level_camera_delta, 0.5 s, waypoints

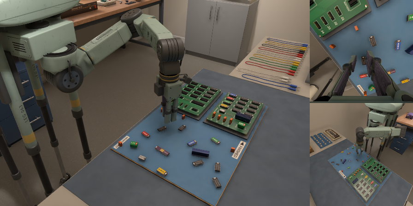R 50 522 689, 1 100 0, 45 0 -89, 27. Base. Camera 585, 0 56 83, 100 -1 0

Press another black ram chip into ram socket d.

R481513481500486501500 B500500500
